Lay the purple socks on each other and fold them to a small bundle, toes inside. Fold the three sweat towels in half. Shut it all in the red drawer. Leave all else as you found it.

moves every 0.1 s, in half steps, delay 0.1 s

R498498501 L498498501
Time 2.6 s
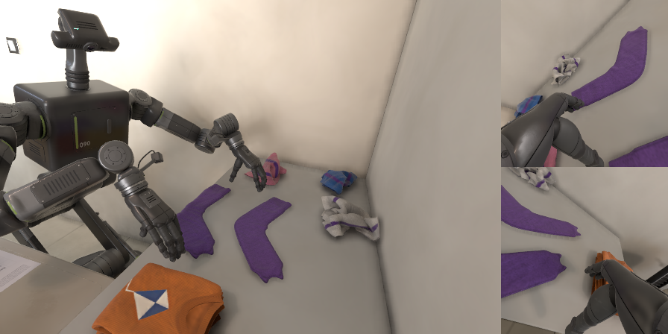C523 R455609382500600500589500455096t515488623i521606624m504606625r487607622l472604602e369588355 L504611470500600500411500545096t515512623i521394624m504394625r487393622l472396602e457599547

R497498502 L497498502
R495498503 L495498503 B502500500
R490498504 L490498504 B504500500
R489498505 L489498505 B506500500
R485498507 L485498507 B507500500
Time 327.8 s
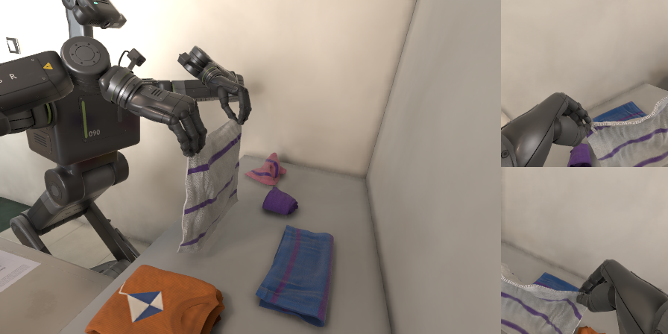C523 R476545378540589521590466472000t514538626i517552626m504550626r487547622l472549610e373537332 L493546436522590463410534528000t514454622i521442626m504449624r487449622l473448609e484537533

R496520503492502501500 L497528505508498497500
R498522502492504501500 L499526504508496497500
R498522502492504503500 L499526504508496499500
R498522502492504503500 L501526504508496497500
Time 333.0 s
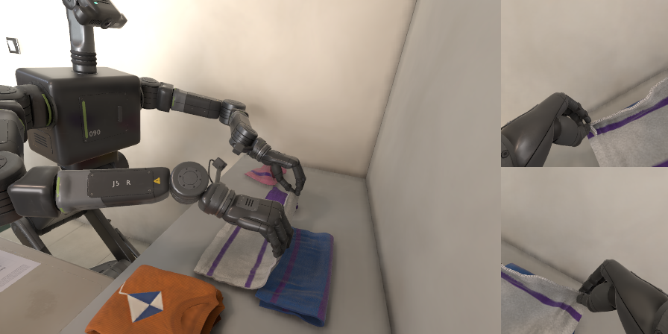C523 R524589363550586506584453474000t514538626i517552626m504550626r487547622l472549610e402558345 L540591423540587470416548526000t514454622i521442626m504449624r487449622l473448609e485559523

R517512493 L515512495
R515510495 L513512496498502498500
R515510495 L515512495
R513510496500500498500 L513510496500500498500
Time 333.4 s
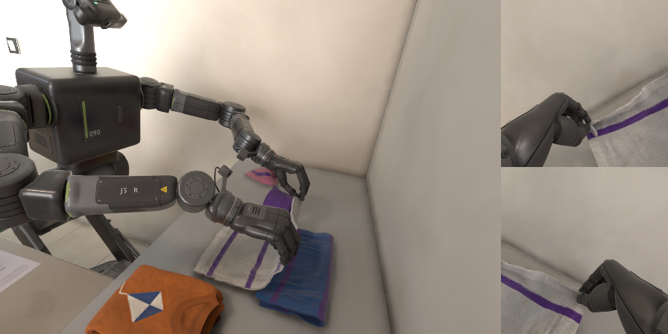C523 R527592362551586506584452474000t514538626i517552626m504551626r487547622l472549610e405560348 L543594422540586469417549526000t514454622i521442626m504449624r487449622l473448609e485561522

R513510496e514500512 L513510496
R512510496e514500512 L512508496500500498500
R512508498e514502512 L512508496
R510508498498500498500e512504512 L510508498e501500492
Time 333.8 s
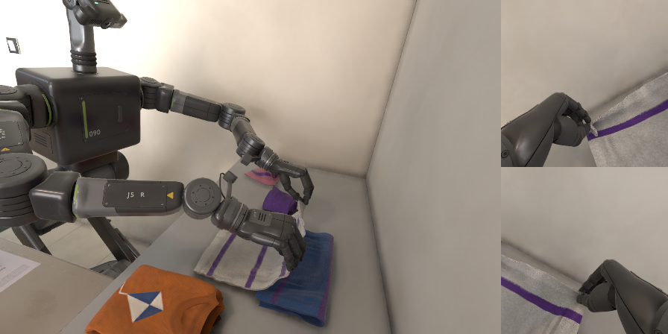C523 R530594361552585506583451474000t514538626i517552626m504551626r487547622l472549610e407560350 L546597421541586469417549526000t514454622i521442626m504449624r487449622l473448609e485562520

R510508496 L510508498500500498500e501500492
R510506496 L510504496
R508506499 L508506497
R504502499500500498500
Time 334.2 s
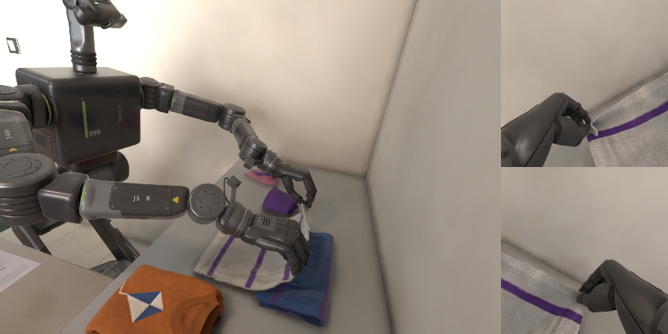C523 R533596360552585505583450475000t514538626i517552626m504551626r487547622l472549610e409561352 L548598421542585469417550526000t514454622i521441626m504449624r487449622l473448609e485563518

hold
hold
hold
hold
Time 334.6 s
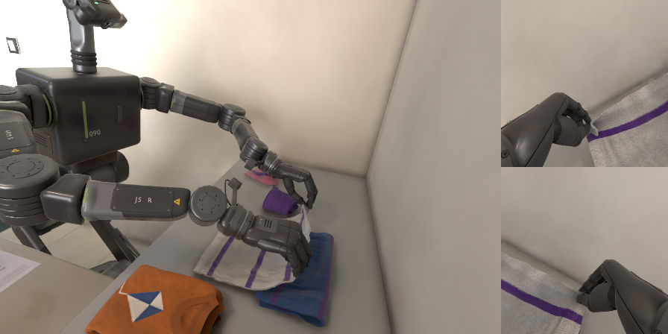C523 R533596360553585505583450475000t514538626i517552626m504551626r487547622l472549610e409561352 L548599421542585469417550526000t514454622i521441626m504449624r487449622l473448609e485563518

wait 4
R488498504 L490496504
R481498505498502500500 L485494505
R475498506 L479492506502498500500
R473496509 L477492506
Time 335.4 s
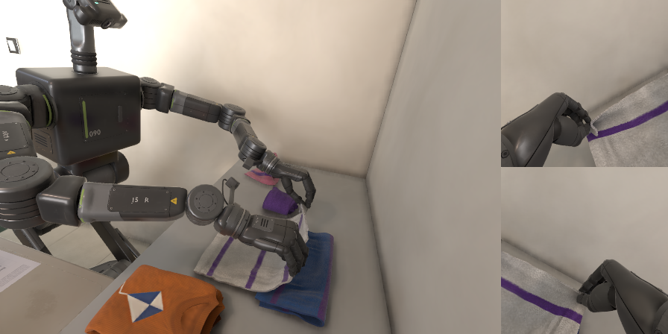C523 R530596361553585504583450475000t514538626i517552626m504551626r487547622l472549610e407562350 L546598421542585469417550526000t514454622i521441626m504449624r487449622l473448609e485563519

R469498509498500500500 L475492508502498500500
R469498509496502503500 L473494509502498500500
R467498510 L471494509
R467496512496502501500 L471494509502498498500
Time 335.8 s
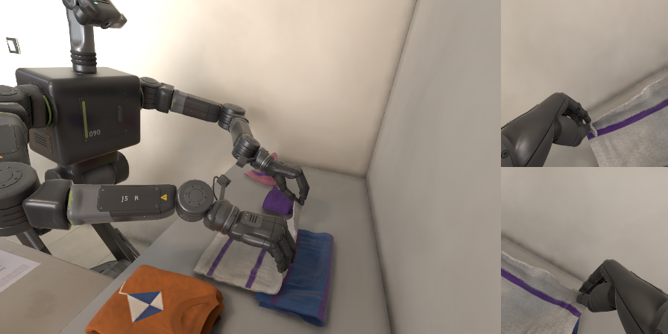C523 R525596363552585502583450474000t514538626i517552626m504551626r487547622l472549610e403564347 L541597423543586471417550525000t514454622i521441626m504449624r487449622l473448609e484563521

R465498510 L471494509e501496506
R464498512496502501500e479500485 L469494507504498499500
R463498510496502503500 L469496509504498499500
R464496512496502503500 L469496509
